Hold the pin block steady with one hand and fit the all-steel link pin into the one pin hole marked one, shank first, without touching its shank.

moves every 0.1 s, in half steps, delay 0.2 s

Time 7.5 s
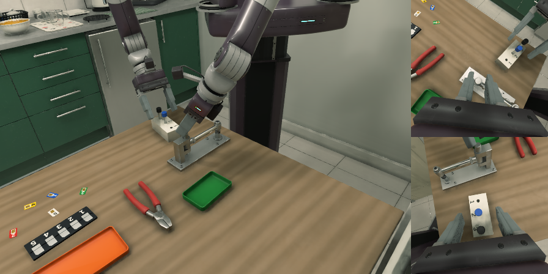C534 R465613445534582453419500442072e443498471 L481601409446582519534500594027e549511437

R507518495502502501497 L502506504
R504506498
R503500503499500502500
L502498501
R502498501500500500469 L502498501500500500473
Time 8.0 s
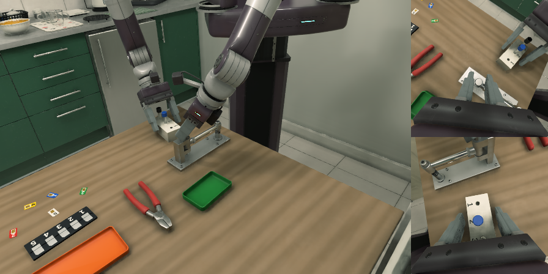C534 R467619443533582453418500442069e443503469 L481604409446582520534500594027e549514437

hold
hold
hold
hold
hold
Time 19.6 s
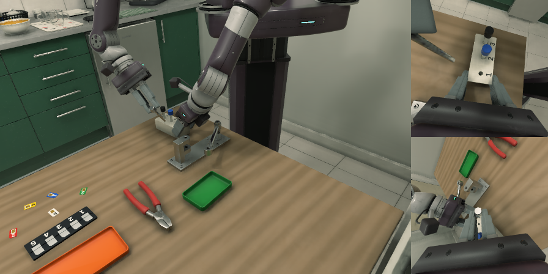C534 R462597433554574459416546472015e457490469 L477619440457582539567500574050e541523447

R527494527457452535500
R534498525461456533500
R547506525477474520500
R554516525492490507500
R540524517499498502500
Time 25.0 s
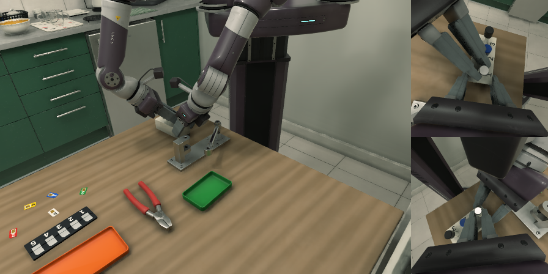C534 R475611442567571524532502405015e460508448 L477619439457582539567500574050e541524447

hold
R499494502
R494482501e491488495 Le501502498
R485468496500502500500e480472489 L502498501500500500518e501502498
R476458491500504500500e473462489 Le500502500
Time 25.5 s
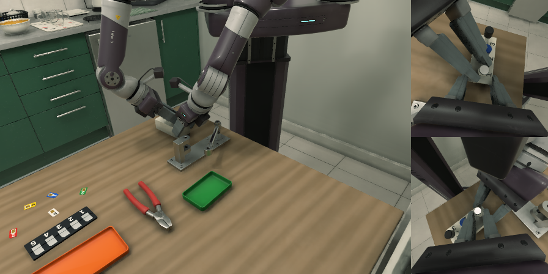C534 R475611442566571523532502405021e459507448 L477619439457582539567500574050e541523447

R470450489500506500519 L504492501
R466444488500512500500 L508482496
R466444488501514498500 L513466490
R472452490501512498500 L518450487
R479462491500510500500 L523444485
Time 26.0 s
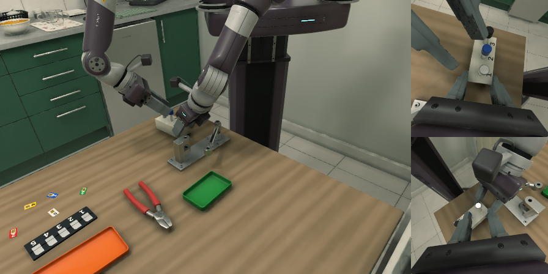C534 R467598439568571519525502403040e455496449 L478617439457582539567500574066e541519446

R485472493500508500500e489484504 L525440482e505470491
R491484498 L525442482
R497492500 L523448485
L516456490
L513470493
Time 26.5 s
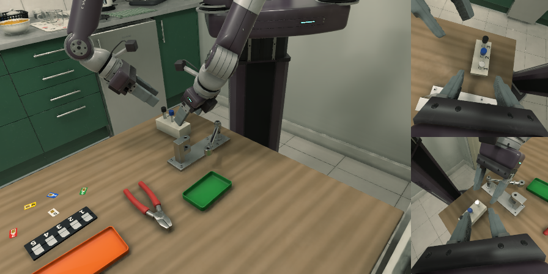C534 R462591437569571514518502402040e453492451 L484602433457582538567500575068e546505444

L508482496
L506492499
hold
hold
hold
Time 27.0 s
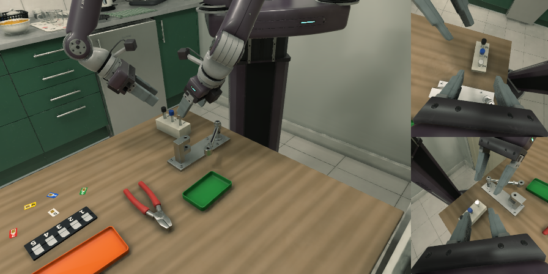C534 R462591437569571514518502402040e453492450 L486597432457582539567500574068e547502443

hold
hold
hold
hold
hold
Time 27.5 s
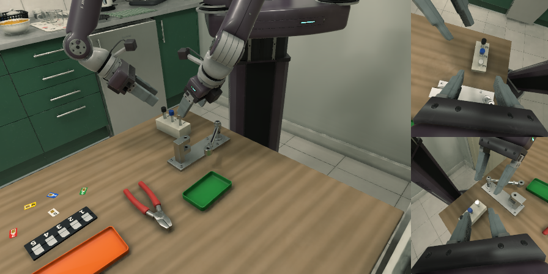C534 R462591437569571514518502402040e453492450 L486597432457582539567500574068e547502443

hold
hold
hold
hold
hold
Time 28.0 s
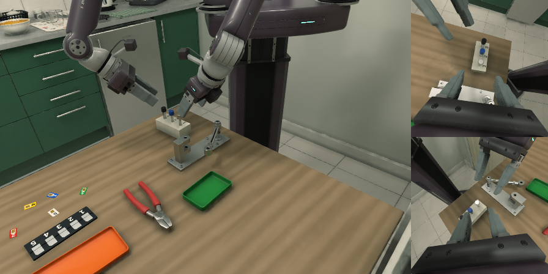C534 R462591437569571514518502402040e453492450 L486597432457582539567500574068e547502443

done
